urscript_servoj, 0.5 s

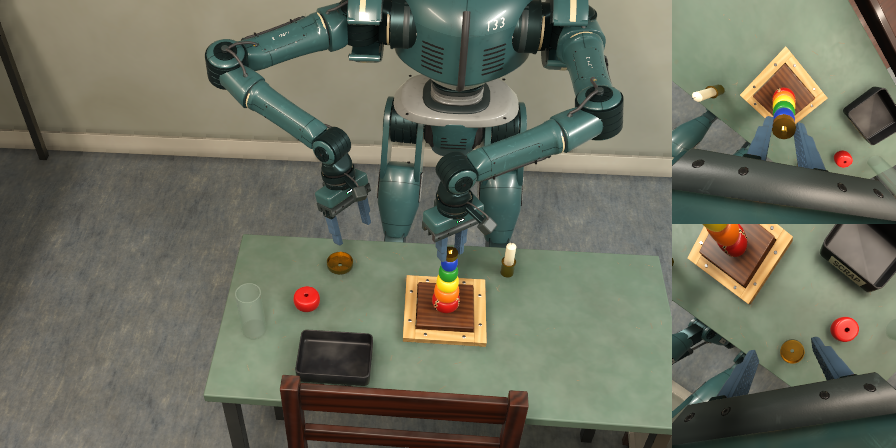R joints 87 62 -102 120 -101 64 9, 412 -215 145, 15 19 -97, 77 -64 0, 74. L joints 94 8 -100 73 -84 82 99, 506 -6 196, 1 1 -100, 57 -82 0, 30. Torso joints 392. Base. Camera 1668 -62 1464, -69 -10 -72, -11 99 -3
servoj([1.5105, 1.0848, -1.7785, 2.0914, -1.7663, 1.1164, 0.1658]) # right
rq_move(84) # right
servoj([1.6351, 0.1373, -1.7447, 1.2813, -1.4744, 1.4376, 1.7345]) # left
rq_move(185) # left
set_torso([0.392])
set_base([0.000, 0.000, 0.0000])

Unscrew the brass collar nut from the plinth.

servoj([1.5114, 1.0852, -1.7780, 2.0912, -1.7648, 1.1170, 0.1648]) # right
servoj([1.6715, 0.1292, -1.7982, 1.2809, -1.4228, 1.3985, 2.8221]) # left
rq_move(208) # left
